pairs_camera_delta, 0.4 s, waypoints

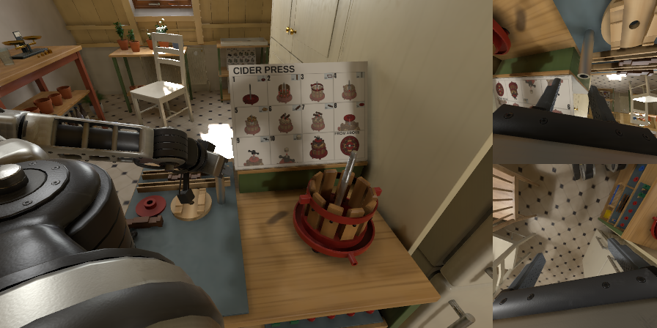R 433 151 -18, 0 80 60, -62 -47 63, 110. L -74 11 618, 31 20 93, -89 -27 36, 50. Base. Head 52 37. Camera 539, 0 -80 -60

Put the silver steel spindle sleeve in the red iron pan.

R: position x=+0 y=+0 z=+0 | L: position x=-12 y=+4 z=+17 rotation rx=+2.5 ry=-1.8 rz=-2.6 | base forward=+0 left=+0 turn_left=+0.0
